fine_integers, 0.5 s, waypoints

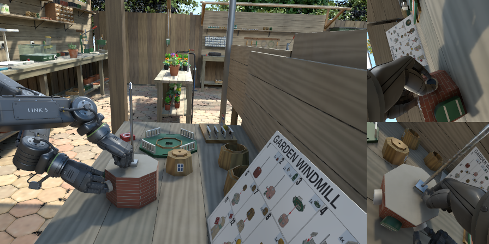R 691 -36 99, 2 3 -100, 100 1 2, 0, tips 29 55 83, 18 36 53, 4 34 54, -8 32 49, -19 32 46. L 644 -75 64, 59 58 -56, -70 72 1, 8, tips 13 -24 104, 13 -53 106, 6 -37 60, -8 -34 53, -18 -33 48. Base. Camera 859 -688 462, 0 95 -31, 100 1 4
69116,-3628,9908,-22116,-22266,-518,0,2856,5511,8269,1764,3572,5333,441,3369,5366,-814,3168,4931,-1860,3178,4552,64403,-7518,6366,-8229,20435,4527,825,1259,-2410,10441,1319,-5290,10576,563,-3700,5968,-808,-3409,5290,-1777,-3253,4838,0,0,0

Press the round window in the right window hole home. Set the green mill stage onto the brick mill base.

69015,-3681,8240,-22105,-22262,49,0,2748,3419,9962,1764,3572,5333,441,3369,5366,-814,3168,4931,-1860,3178,4552,65152,-6812,6158,-8234,20461,4546,0,1343,-3333,10184,1441,-4189,10180,567,-3706,5531,-806,-3406,5002,-1686,-3356,4545,0,0,0
